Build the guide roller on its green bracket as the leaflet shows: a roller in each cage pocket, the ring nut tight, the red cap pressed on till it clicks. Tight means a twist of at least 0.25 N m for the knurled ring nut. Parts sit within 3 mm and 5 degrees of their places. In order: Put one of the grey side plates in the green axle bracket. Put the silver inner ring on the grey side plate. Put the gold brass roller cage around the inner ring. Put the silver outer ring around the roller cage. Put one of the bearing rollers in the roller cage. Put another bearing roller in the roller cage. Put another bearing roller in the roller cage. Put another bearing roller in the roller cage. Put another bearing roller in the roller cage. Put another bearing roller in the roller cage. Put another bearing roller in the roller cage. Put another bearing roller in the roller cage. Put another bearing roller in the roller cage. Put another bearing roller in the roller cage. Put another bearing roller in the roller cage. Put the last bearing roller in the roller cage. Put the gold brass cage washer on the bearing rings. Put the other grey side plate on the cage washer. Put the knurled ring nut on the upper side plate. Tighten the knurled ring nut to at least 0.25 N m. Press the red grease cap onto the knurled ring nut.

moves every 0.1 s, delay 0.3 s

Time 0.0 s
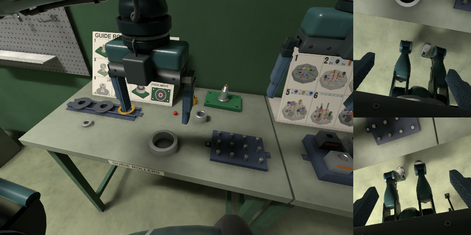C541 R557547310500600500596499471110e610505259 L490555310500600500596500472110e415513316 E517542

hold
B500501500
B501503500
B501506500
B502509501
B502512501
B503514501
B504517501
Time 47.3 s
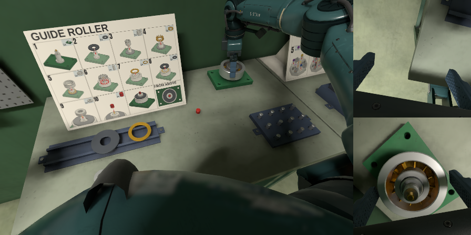C551 R559604397521598496481500402109e572534329 L396586270500600501595500530110e369540200 E483552

R509488469500481501460e542484479
R510501466499481501460e539490478
R509510464498481501460
R509514464499481501460
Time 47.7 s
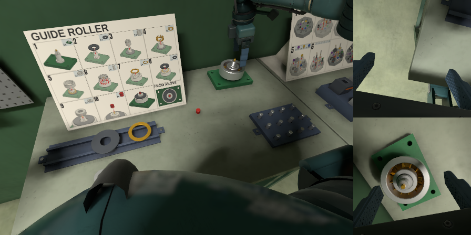C551 R561591390520598501508500400086e587525322 L396586270500600501595500530110e369540200 E483552

R509516465499481501461
R509516465499480501500
R509516465499480501500
R509516465499481500500
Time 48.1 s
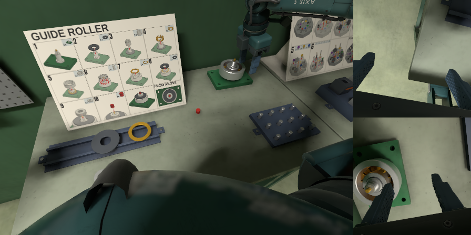C551 R564594377518598505532499405054e599525315 L396586270500600500595500530110e369540200 E483552

R509517465499481500500
R509516465499481501500
R509516465499480501500
R509515466499481501500
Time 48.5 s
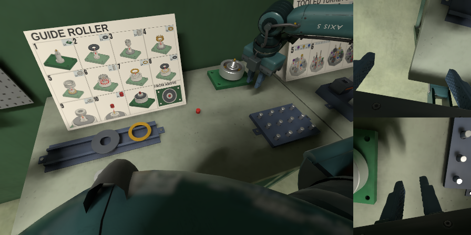C551 R568601362515598509558498419024e611530305 L396586270500600501595500530110e369540200 E483552

R507513470499484501500
R505511477500488500500
R503506487500493500500
R501502495
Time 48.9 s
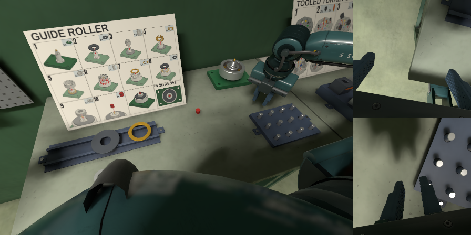C551 R572607347511599511579499438024e621537292 L396586270500600501595500530110e369540200 E483552

hold
hold
R500507500
R500514500
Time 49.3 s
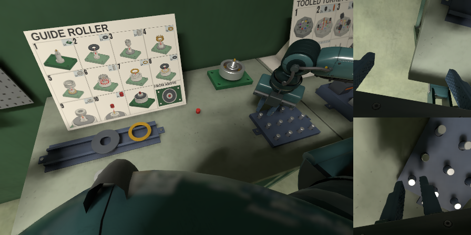C551 R573610340509599512585499448024e624540286 L396586270500600501595500530110e369540200 E483552

R500514500
R499508500500500500484
R500504499
R500502500
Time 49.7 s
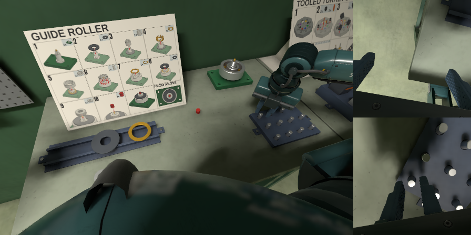C551 R573614340509599512585499448024e623540287 L396586270500600501595500530110e369540200 E483552

hold
hold
R500489500500500500497
R500476502
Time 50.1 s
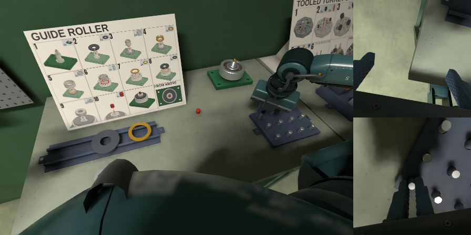C551 R573615340509599512585499448011e623540287 L396586270500600501595500530110e369540200 E483552

R498463510
R496458519
R494462531
R492471541
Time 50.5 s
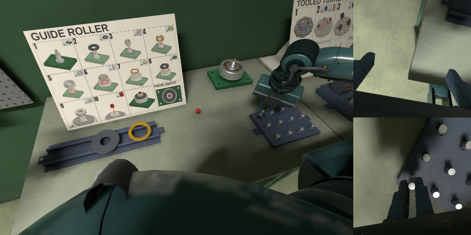C551 R573606342509599512585499448011e624539287 L396586270500600501595500530110e369540200 E483552

R491479548
R490485550
R490487551
R491488551
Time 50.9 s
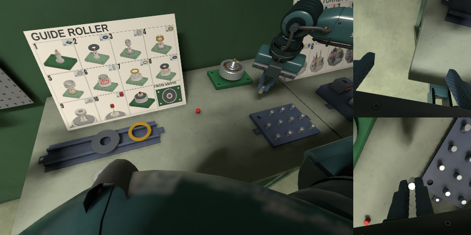C551 R570593358509599512585498448011e617533298 L396586270500600501595500530110e369540200 E483552

R491487551
R490488551501499500500
R490492551
R491498550
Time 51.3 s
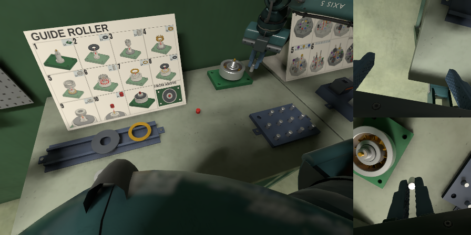C551 R566588379509599511585498448011e603528312 L396586270500600501595500530110e369540200 E483552

R493512543
R494524532
R498528519
R500523509
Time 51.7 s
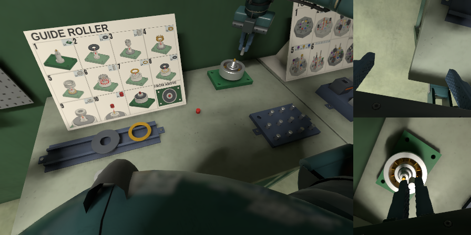C551 R561588400509599511586498448011e585529324 L396586270500600501595500530110e369540200 E483552

R501514502
hold
R501501500
hold
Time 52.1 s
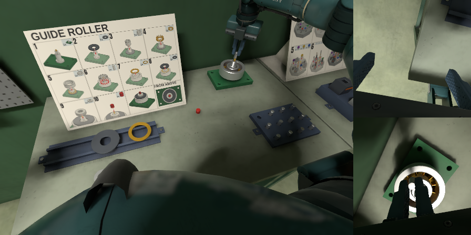C551 R560597405509599512586498449011e579534327 L396586270500600501595500530110e369540200 E483552

hold
R499507500
R498514501
R499516501
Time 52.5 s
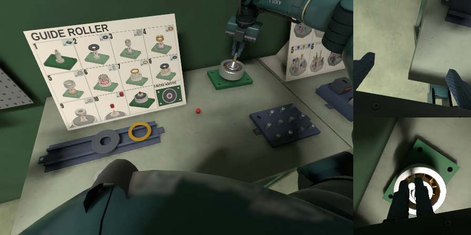C551 R561597405509599512586498449011e579534327 L396586270500600501595500530110e369540200 E483552

R500513500
R500509500
R500505500500500500513
hold
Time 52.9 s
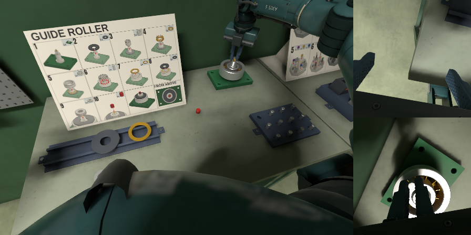C551 R560603405509599512586498449011e578537327 L396586270500600500595500530110e369540200 E483552

R500501500
hold
hold
hold
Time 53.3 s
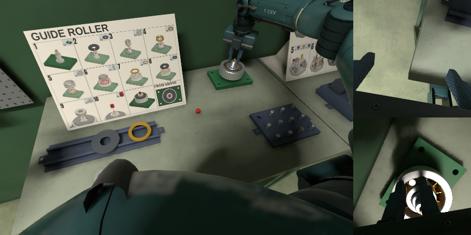C551 R560604405509599512586498449024e578538327 L396586270500600501595500530110e369540200 E483552

R500486500
R500473498499500501500
R503468491
R507473482498500501500
R513486468497500501500e536486482
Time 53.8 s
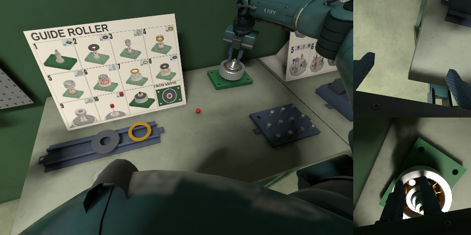C551 R560601405509599512586498449024e578535327 L396586270500600500595500530110e369540200 E483552

R517500456497500501500
R519512450497501502500
R519517450497501502500
R519519450497500502500
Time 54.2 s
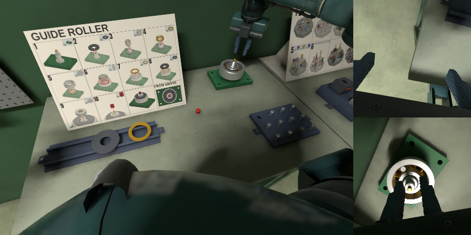C551 R564592395508599509586498449024e593530320 L396586270500600500595500530110e369540200 E483552

R519519450497500502500
R519519450496500502500
R519520450496500502500
R519519451496500501500
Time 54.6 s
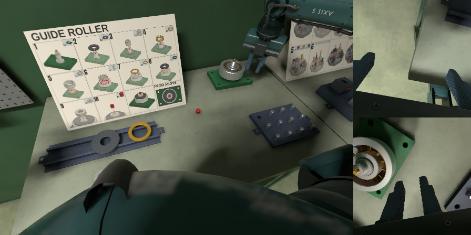C551 R572599374505600506586499448024e611534306 L396586270500600500595500530110e369540200 E483552

R518518452497500501500
R515514462498500501500
R510510474498500501500
R505505487
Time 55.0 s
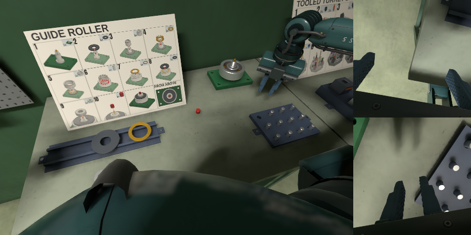C551 R579605355503600502586499448024e620538294 L396586270500600500595500530110e369540200 E483552

hold
hold
hold
R500509500
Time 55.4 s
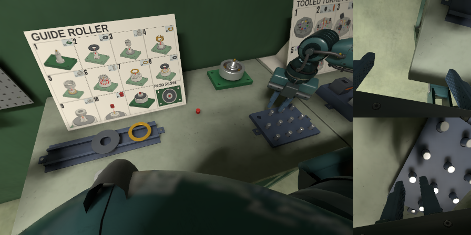C551 R584610344501600500586499448024e625541283 L396586270500600501595500530110e369540200 E483552

R501516500
R501515500
R500509501500500500485
R500505500
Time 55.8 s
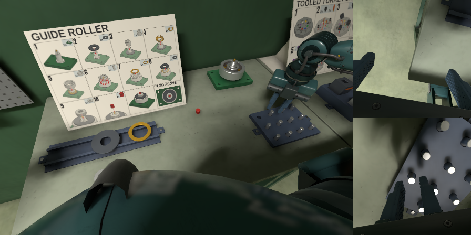C551 R584612343502600499586498448024e625541284 L396586270500600501595500530110e369540200 E483552

hold
hold
R500500500
hold
